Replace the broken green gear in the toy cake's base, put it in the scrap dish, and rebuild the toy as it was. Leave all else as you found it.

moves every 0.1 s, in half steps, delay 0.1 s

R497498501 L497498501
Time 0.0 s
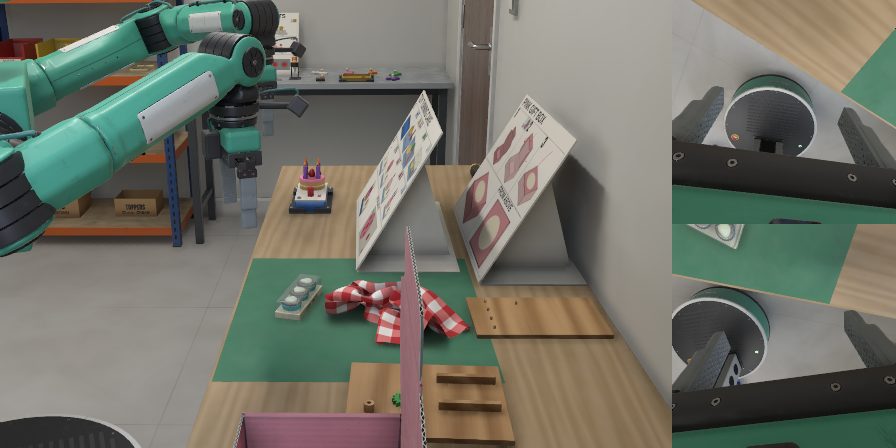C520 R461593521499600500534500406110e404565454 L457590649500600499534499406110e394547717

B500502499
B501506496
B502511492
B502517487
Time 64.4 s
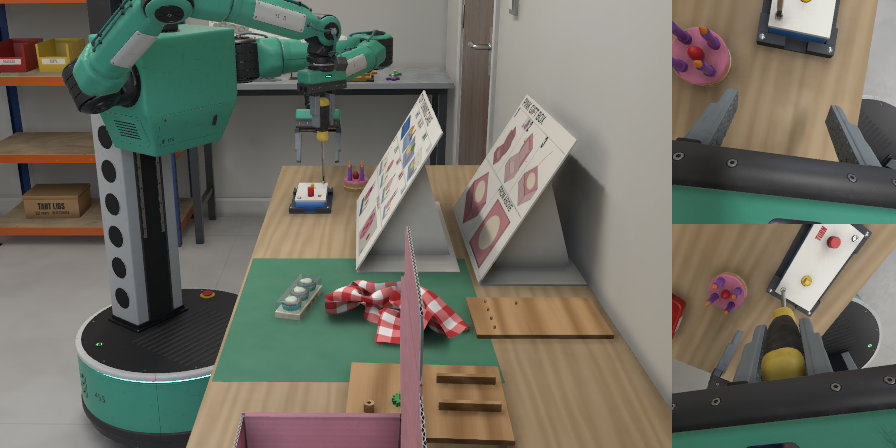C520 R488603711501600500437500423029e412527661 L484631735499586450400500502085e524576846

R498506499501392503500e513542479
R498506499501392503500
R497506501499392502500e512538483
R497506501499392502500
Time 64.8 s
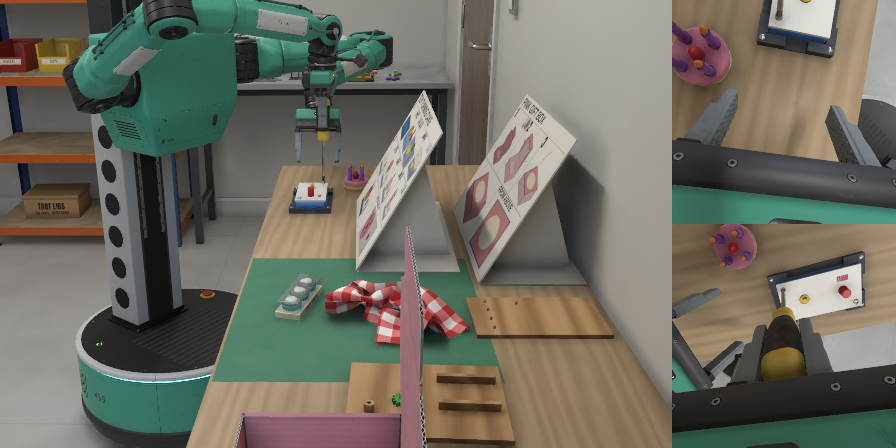C520 R488603711500600500500500400029e413533658 L484631735499586450400500502085e524576846

R497504501499394502500e511536487
R496504499499394502500e508532488
R496504499500392500500
R496504499500394500500e508532490
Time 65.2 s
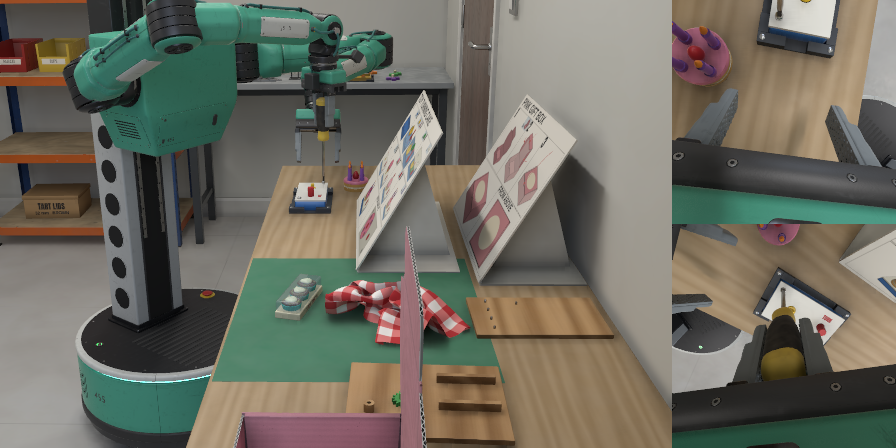C520 R488603711500600500571500430029e415539655 L484631735499586450400500502085e524576846

R496504501499394502500
R496504501499392502500e508528494
R496504501500392500500
R496504499500392500500e506526494
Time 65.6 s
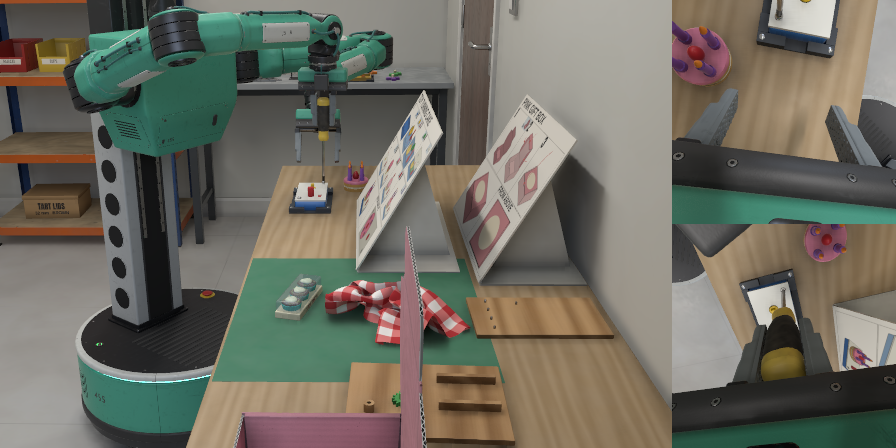C520 R488603712500600500600500500029e416545653 L484631735499586450400500502085e524576846

R496504499500394500500
R496504499500400500500e504524493
R496494499500440500500
R498486499501490498500
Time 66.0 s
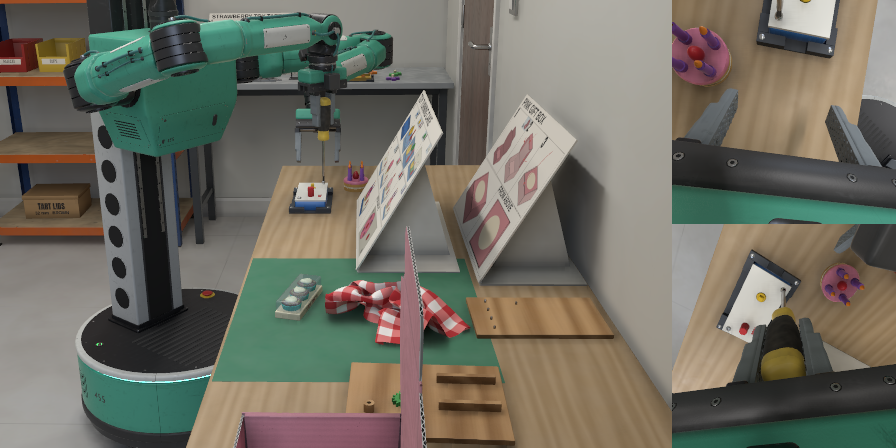C520 R488603712500600500572500570029e417550652 L484631735499586450400500502085e524576846

R498486499499544497500
R498492499498584499500e497478508
R498496499500600500500e499476510
R498498499500604500500
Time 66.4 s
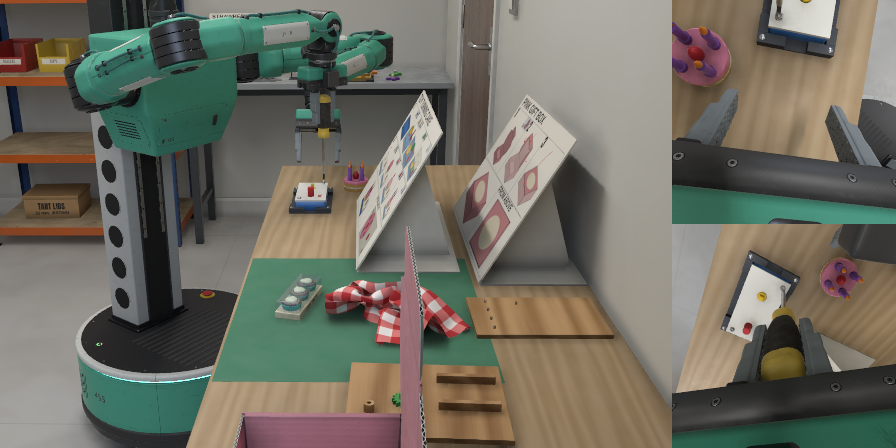C520 R488601712500600500586500550029e417547653 L484631735499586450400500502085e524576846

R499498497498604499500e496478507
R499498497498604499500
R499496497501604498500e495474509
R497498497501606498500
